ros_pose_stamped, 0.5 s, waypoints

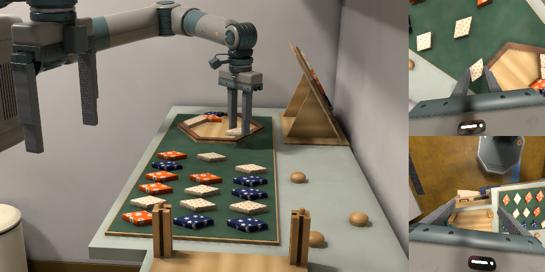R 474 -217 263, 0 0 -100, 0 100 0, 128. L 542 472 67, 0 0 -100, -89 46 0, 40. Base. Camera 940 -812 500, -35 88 -32, 93 37 0
right_pose: {position: {x: 0.4744, y: -0.2167, z: 0.2635}, orientation: {x: 0.000, y: -1.000, z: 0.000, w: 0.002}}
right_gripper: {position: 0.1280}
left_pose: {position: {x: 0.5417, y: 0.4721, z: 0.0672}, orientation: {x: -0.519, y: 0.855, z: -0.001, w: 0.002}}
left_gripper: {position: 0.0398}
base: {forward: 0.0000, left: 0.0000, turn_left: 0.000}

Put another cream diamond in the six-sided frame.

right_pose: {position: {x: 0.4745, y: -0.2165, z: 0.2634}, orientation: {x: 0.000, y: -1.000, z: 0.000, w: 0.002}}
left_pose: {position: {x: 0.4558, y: 0.5174, z: 0.0673}, orientation: {x: -0.757, y: 0.653, z: 0.000, w: -0.002}}
left_gripper: {position: 0.0298}
